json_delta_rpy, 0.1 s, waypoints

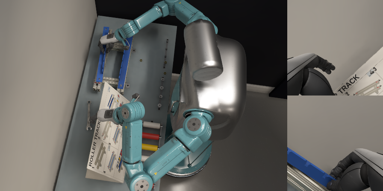R 539 -243 922, 14 14 -98, 99 0 14, 0, tips 14 41 125, 21 54 125, 4 56 126. L 420 236 1142, 0 0 -100, -100 0 0, 96, tips 15 12 123, 21 -106 124, 4 -106 125. Base. Camera 262 657 2365, 2 -42 -91, -99 -14 4

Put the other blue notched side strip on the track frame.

{"right": {"position": {"x": 2.0, "y": 4.0, "z": -5.8}, "rotation": {"roll": 0.3, "pitch": -0.4, "yaw": 0.9}, "thumb": {"thumb_x": 0.7, "thumb_y": 13.3, "thumb_z": -4.5}, "index": {"index_x": -0.9, "index_y": -7.3, "index_z": -3.2}, "middle": {"middle_x": 0.3, "middle_y": -4.8, "middle_z": -2.4}}, "left": {"position": {"x": -0.6, "y": -0.6, "z": 0.4}}, "base": {"forward": -0.1, "left": -0.1, "turn_left": 0.0}}
